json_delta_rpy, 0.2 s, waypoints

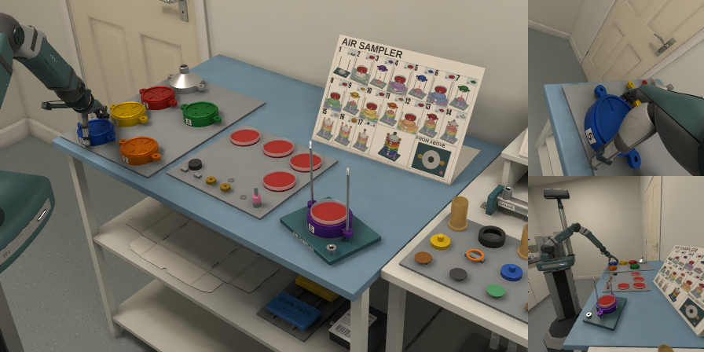R -30 646 25, 0 0 -100, -12 99 0, 96, tips 15 -11 123, 21 119 117, 4 115 121. Base. Camera 1033 -944 1085, -27 78 -56, 95 29 -6

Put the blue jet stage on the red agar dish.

{"arm": {"position": {"x": 0.1, "y": 0.0, "z": -0.4}, "rotation": {"roll": -0.5, "pitch": -0.2, "yaw": -0.2}, "thumb": {"thumb_x": 0.0, "thumb_y": 4.7, "thumb_z": 1.3}, "index": {"index_x": -0.1, "index_y": -0.8, "index_z": -0.2}, "middle": {"middle_x": 0.0, "middle_y": -1.0, "middle_z": 0.0}}, "base": {"forward": 0.9, "left": 0.0, "turn_left": 0.0}}
